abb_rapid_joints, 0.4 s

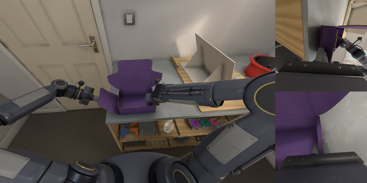R joints -18 16 3 123 -62 32 67, 451 -133 23, 50 0 -87, 0 -100 0, 9. L joints 63 38 67 102 2 62 -2, 431 168 69, 0 -83 -56, 0 -56 83, 0. Torso joints 387. Base. Head -4 48. Camera 50 -5 559, 67 -5 -74, -8 -100 0
T_ROB_R: MoveAbsJ [-18.0,16.1,2.9,123.2,-61.8,31.9,66.7], vmax, fine, tool0;
T_ROB_R: g_MoveTo 9.3;
T_ROB_L: MoveAbsJ [63.2,37.8,66.7,101.9,1.9,62.0,-2.1], vmax, fine, tool0;
T_ROB_L: g_MoveTo 0.0;
Set_torso [386.7];
Set_base [0.0,0.0,0.0];
Set_head [-4.4,47.9];

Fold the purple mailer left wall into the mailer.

T_ROB_R: MoveAbsJ [-19.4,16.5,1.2,124.4,-67.3,30.2,72.7], vmax, fine, tool0;
T_ROB_R: g_MoveTo 6.9;
T_ROB_L: MoveAbsJ [63.5,38.7,65.9,101.6,1.2,62.1,-3.0], vmax, fine, tool0;
T_ROB_L: g_MoveTo 40.0;
Set_base [0.1,0.0,0.0];
